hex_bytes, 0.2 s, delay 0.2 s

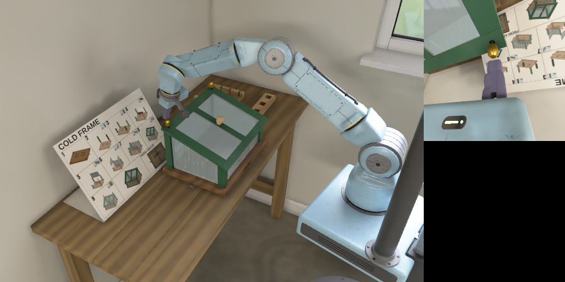R -165 761 1164, -20 96 18, -64 1 -77, 0. Base. Camera 1018, -1 60 80, 100 1 0

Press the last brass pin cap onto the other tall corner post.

92A7AF6A780080080071C800800800
